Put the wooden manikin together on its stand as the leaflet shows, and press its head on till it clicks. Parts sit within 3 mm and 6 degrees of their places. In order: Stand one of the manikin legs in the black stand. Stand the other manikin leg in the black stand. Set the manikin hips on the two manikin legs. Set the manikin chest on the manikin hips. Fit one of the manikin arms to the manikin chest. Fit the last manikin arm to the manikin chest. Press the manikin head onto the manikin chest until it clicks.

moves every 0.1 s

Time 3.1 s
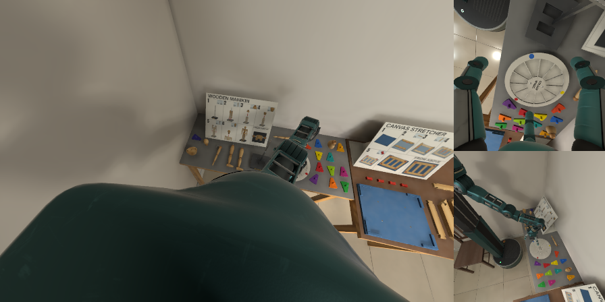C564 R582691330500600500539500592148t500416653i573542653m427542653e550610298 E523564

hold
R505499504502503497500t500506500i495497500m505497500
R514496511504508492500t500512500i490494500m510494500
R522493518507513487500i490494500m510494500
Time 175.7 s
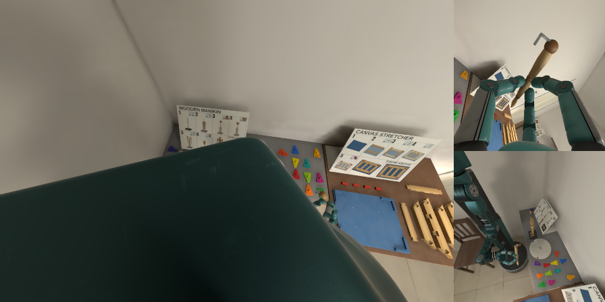C564 R593644267553473581554437444013t500482652i511506650m488507650e516646238 E575564

Ri500495499m501494498 B436500500
Ri500495499m501494498 B442500500
Ri500495499m501494498 B449500500
Ri500495499m501494498 B456500500
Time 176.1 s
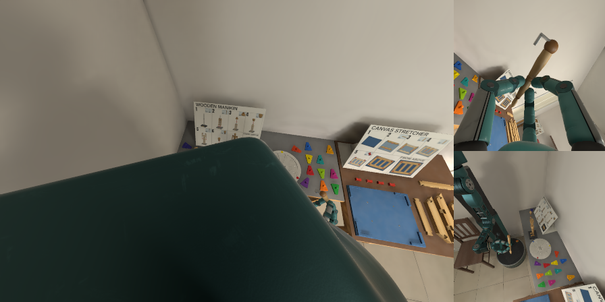C564 R593644267553473581554437444013t500482652i511506650m488507650e515646238 E575564

Ri500495499m501494498 B464500500
Ri500495499m501494499 B475500499
Ri500495499m501494499 B485500499
Ri500495499m501494499 B494500501
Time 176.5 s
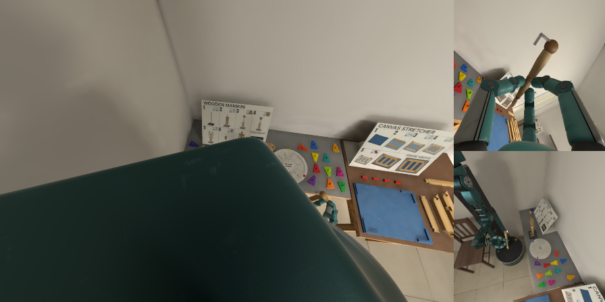C564 R594644267553473581554437444013t500482652i511506650m488507650e513646237 E575564

Ri500495499m501494498 B499500510
Ri500495499m501494498 B500500524
R501500501i500495499m501494498 B500500540
Ri500495499m501494498 B500500554
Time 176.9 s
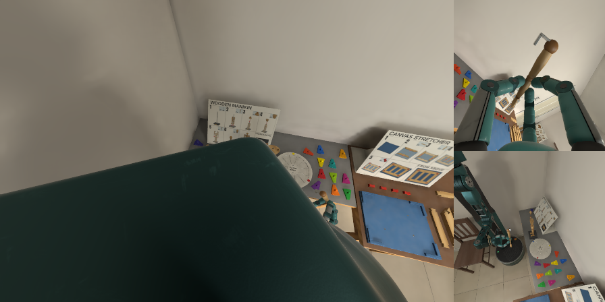C564 R593645267553473581554437444013t500482652i511506650m488507650e511646237 E575564

R498499501i500495499m501494498 B500500565
R499500501i500495499m501494498 B500500572
Ri500495499m501494499 B500500575
Ri500495499m501494499 B500500574
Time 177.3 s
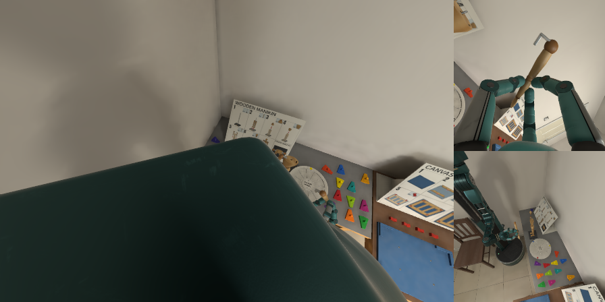C564 R593644267553473581554437444013t500482652i511506650m488507650e512646236 E575564

Ri500495499m501494499 B500500570
Ri500495499m501494498 B500500562
Ri500495499m501494498 B500500550
Ri500495499m501494498 B500500535
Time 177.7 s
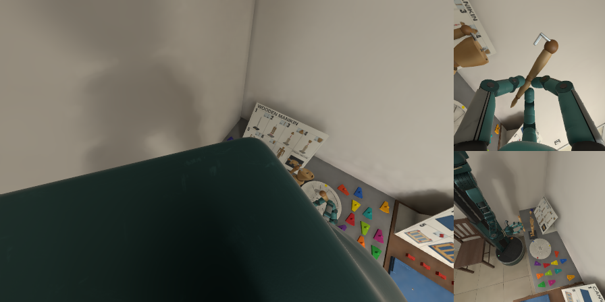C564 R593644267553473581554437444013t500482652i511506650m488507650e512646237 E575564

Ri500495499m501494498 B500500520
R501500499i500495499m501494498
Ri500495499m501494498
Ri500495499m501494499
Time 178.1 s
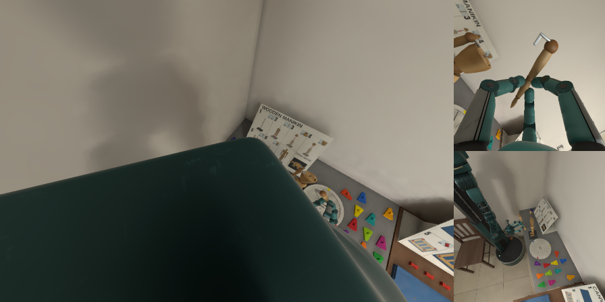C564 R593644267553473581554437444013t500482652i511506650m488507650e512646237 E575564

Ri500495499m501494499
Ri500495499m501494499
Ri500495499m502494498
Ri500495499m502494498
Ri500495499m501494498
Ri500495499m501494498
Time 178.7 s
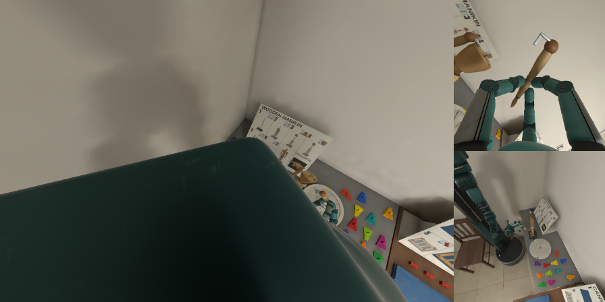C564 R593644267553473581554437444013t500482652i511506650m488507650e512646237 E575564

Ri500495499m501494498
Ri500495499m501494498 E499500
Ri500495499m501494498 E483500
Ri500495499m501494498 E455500
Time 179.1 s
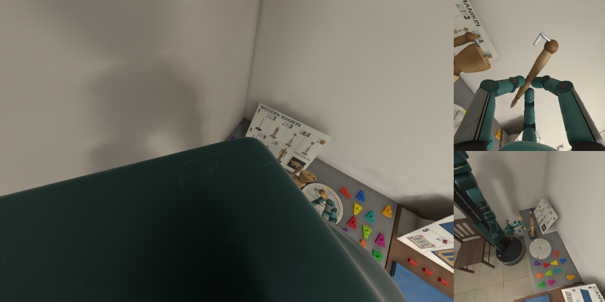C564 R592644270550473582556437446013t500482652i511506650m488507650e512646237 E573564

Ri500495499m501494498 E420500
Ri500495499m501494499 E388500
Ri500495499m501494499 E367500
Ri500495499m501494499 E361500
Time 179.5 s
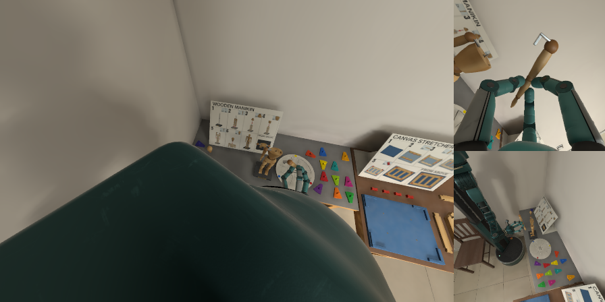C564 R567644306509473596574437475013t500482652i511506650m488507650e509646241 E547564

Ri500495499m502494498 E370500
Ri500495499m502494498 E394500
Ri500495499m502494498 E429500
Ri500495499m501494498
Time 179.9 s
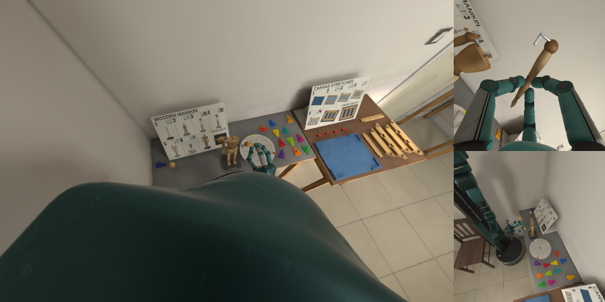C564 R531644327468473591577437508013t500482652i511506650m488507650e505646244 E522564

Ri500495499m501494498
Ri500495499m501494498
Ri500495499m501494498
Ri500495499m501494498
Ri500495499m501494498
Ri500495499m501494498
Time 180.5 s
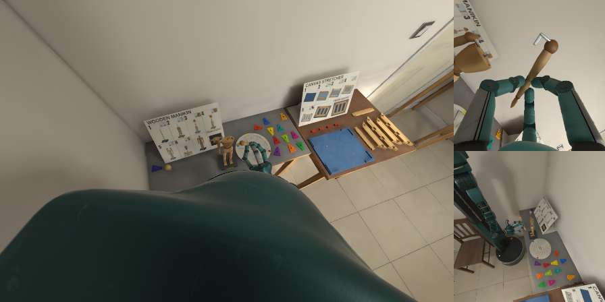C564 R528644327466473590577437511013t500482652i511506650m488507650e504646244 E521564

R498507502498500504500i500495499m501494499
R496517505496500510500i500495499m501494499
R493527508493500517500i500495499m501494499
R491534510491500521500i500495499m502494498
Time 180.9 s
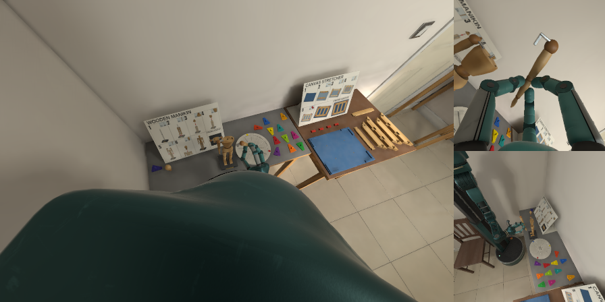C564 R526651329469474591585449514013t500482652i511506650m488507650e504646244 E521564

R492540513488500522500i500495499m502494498
R495543516484500522500i500495499m502494498
R498541520483500518500i500495499m501494498
R500536523483500515500i500495499m501494498
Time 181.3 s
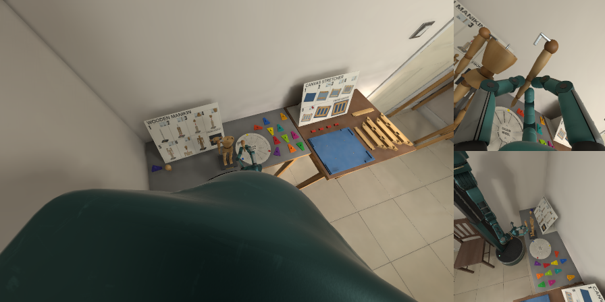C564 R524668336476484596596480521013t500482652i511506650m488507650e508646247 E521564

R496524523487500510500i500495499m501494498
R489513522491500505500i500495499m501494498
R486505518496500502500i500495499m501494498
R488501514i500495499m501494498
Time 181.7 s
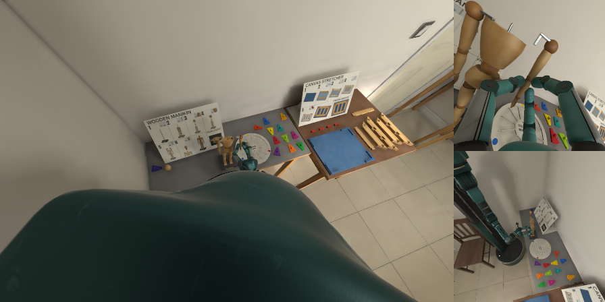C564 R520675345477495597597493522013t500482652i511506650m488507650e511645251 E521564

R492500508i500495499m501494498
R496499504i500495499m501494499
Ri500495499m501494499
Ri500495499m501494499
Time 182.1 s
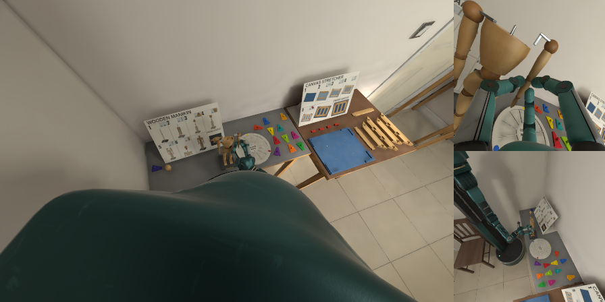C564 R518675348477495597597493522013t500482652i511506650m488507650e511645251 E521564

R499500500i500495499m502494498
Ri500495499m502494498
Ri500495499m502494498
Ri500495499m501494498
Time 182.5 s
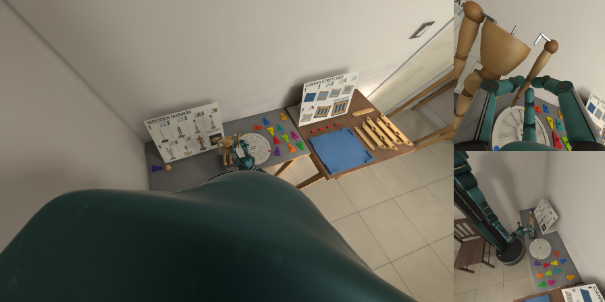C564 R518675348477495597597493522013t500482652i511506650m488507650e511645251 E521564

Ri500495499m501494498
R497501498500501499500i500495499m501494498
R493503495500502499500i500495499m501494498
R493503495501502499500i500495499m501494498
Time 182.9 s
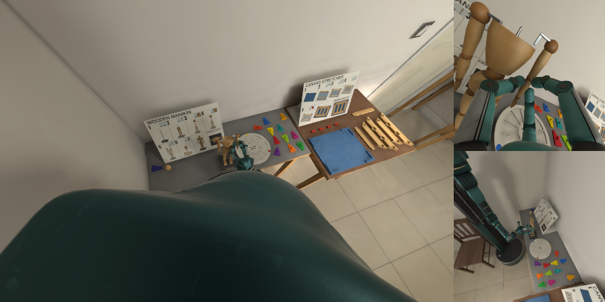C564 R516676346479495598597492521013t500482652i511506650m488507650e509646250 E521564

R497502498i500495499m501494498
Ri500495499m501494499
Ri500495499m501494499
Ri500495499m501494499
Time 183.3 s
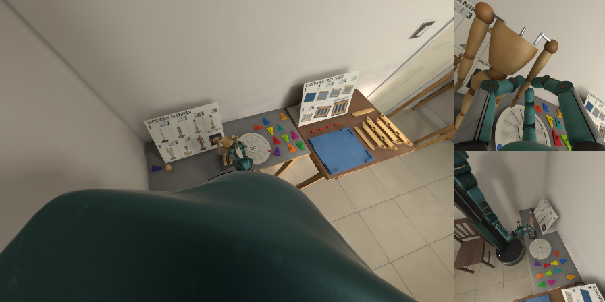C564 R516676346479494598598491520013t500482652i511506650m488507650e509646249 E521564

Ri500495499m502494498
Ri500495499m502494498
Ri500495499m502494498
Ri500495499m501494498
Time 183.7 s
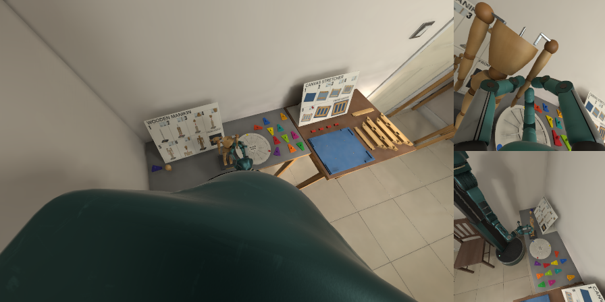C564 R516676346479494598598491520013t500482652i511506650m488507650e509646249 E521564

Ri500495499m501494498
R500501501i500495499m501494498
R500502501i500495499m501494498
R500502500i500495499m501494498
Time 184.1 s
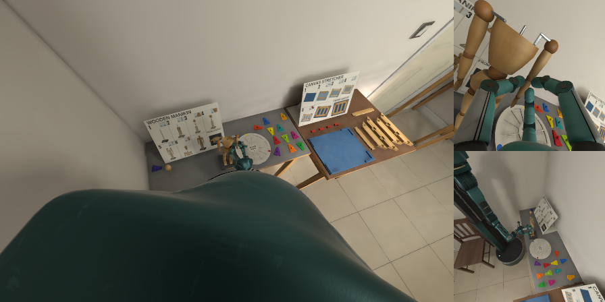C564 R516677347479494598598491520013t500482652i511506650m488507650e509646249 E521564

R500502500i500495499m501494498
R500502500i500495499m501494498
Ri500495499m501494499
R500501500i500495499m501494499
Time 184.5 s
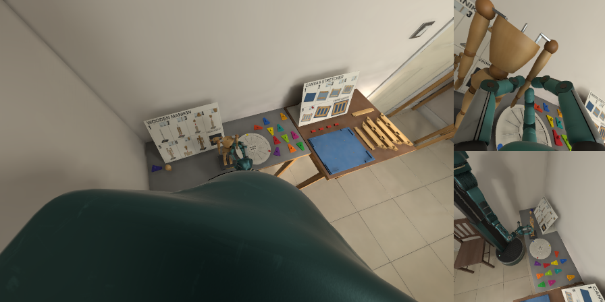C564 R516678347479494598598491520013t500482652i511506650m488507650e510646250 E521564

Ri500495499m501494499
Ri500495499m502494498
Ri500495499m502494498
Ri500495499m502494498
Ri500495499m502494498
R501501500i500495499m502494498
R501502500500499500500i500495499m502494498
R500504501500498500500i500495499m502494498
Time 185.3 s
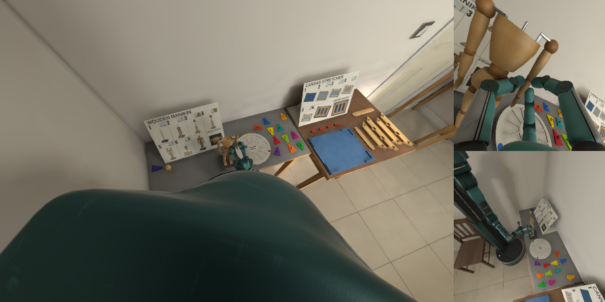C564 R516678347479494598597491521013t500482652i511506650m488507650e510646250 E521564

R500506501500498500500i500495499m502494498
R500506501i500495499m502494498
R500505501i500495499m502494498
R500503500i500495499m502494498
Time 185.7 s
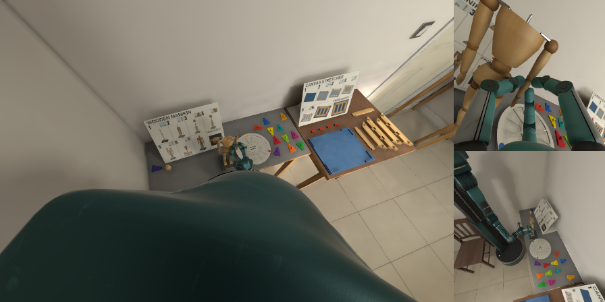C564 R516680347477494597597491522013t500482652i511506650m488507650e512645253 E521564

Ri500495499m502494498
Ri500495499m502494498
Ri500495499m501494498
Ri500495499m501494498
Ri500495499m501494498
Rt500509496i500496499m502495498
Rt500504498i500498499m501498499
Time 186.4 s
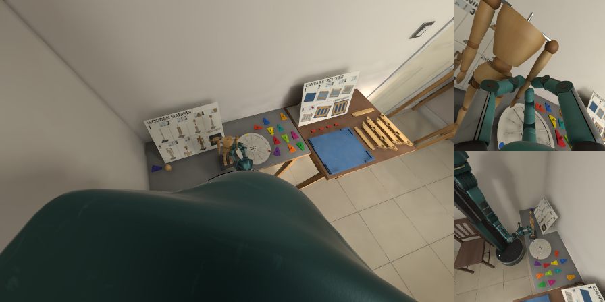C564 R516681347477494597597491522013t500482652i511506650m488507650e512645253 E521564

Rt500499500i501500500m499500500
Rt500499500
Rt500499500i502501500m498501500
Rt500499499i503501500m498501500
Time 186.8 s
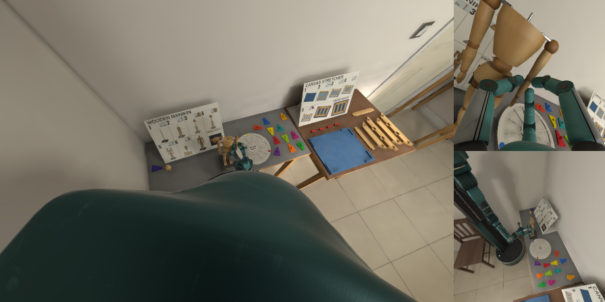C564 R516681347477494597597491522016t500480652i512507650m487507650e512645253 E521564

Rt500498499i503502500m497502500
hold
Ri503502501m497502501
R502501494t500499501i504502502m497502502
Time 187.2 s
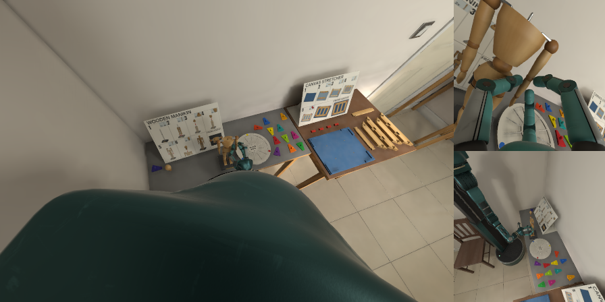C564 R516681347477494597597491522021t500478651i515508650m484509650e512645253 E521564

R505501484i505503502m496502502
R507501472
R508499464499499501500t500499501i503502501m497502501
R504492469495498503500t500493500i507504500m493504500
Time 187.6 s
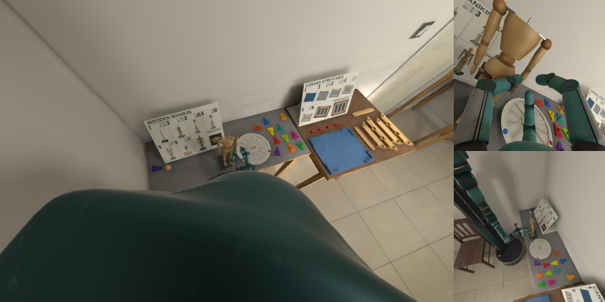C564 R519681337477495597597492523028t500477652i519511652m481511652e509646248 E521564

R497482482490496504500t500488500i511507500m489507500
R490476490487496504500t500488500i511506500m489506500
R487473492486496504500
R484473489486496504500
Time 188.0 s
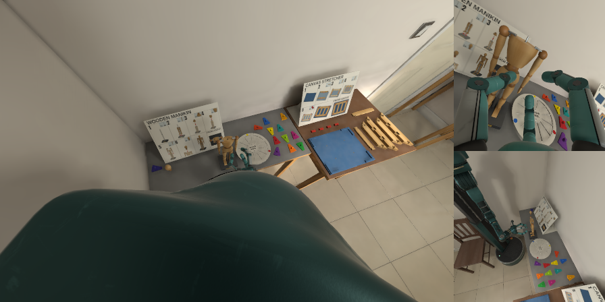C564 R516673330471510595596502528053t500465653i530517652m470517652e501646241 E521564

R482473487486496504500
R480476486484496503500
R478479486482496502500
R475487488480496501500
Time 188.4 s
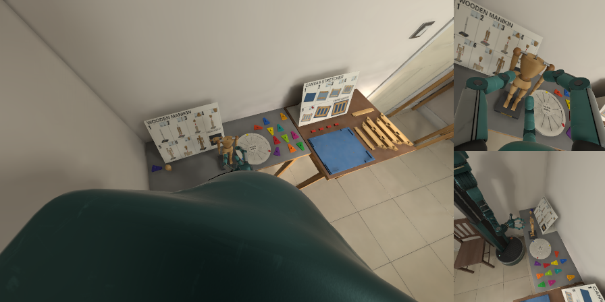C564 R508663325466531589594512532056t500464653i531518652m469518652e495645235 E521564

R472497492478495500500
R468507497475494498500
R466514500473493496500
R463517502474494495500
